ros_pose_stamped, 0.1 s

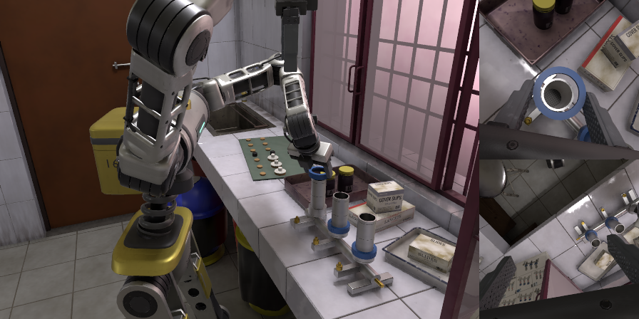R 304 -157 1396, 0 0 -100, 0 100 0, 110. L 409 169 1025, 30 48 -83, 84 -54 0, 59. Base. Camera 267 -850 1506, -7 91 -40, 100 6 -4
right_pose: {position: {x: 0.3035, y: -0.1573, z: 1.3958}, orientation: {x: 0.000, y: -1.000, z: 0.000, w: 0.000}}
right_gripper: {position: 0.1100}
left_pose: {position: {x: 0.4091, y: 0.1686, z: 1.0251}, orientation: {x: -0.838, y: -0.460, z: -0.259, w: 0.142}}
left_gripper: {position: 0.0585}
base: {forward: 0.0000, left: 0.0000, turn_left: 0.000}

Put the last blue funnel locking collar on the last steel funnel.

left_pose: {position: {x: 0.4087, y: 0.1673, z: 1.0229}, orientation: {x: -0.834, y: -0.458, z: -0.271, w: 0.148}}
left_gripper: {position: 0.0476}
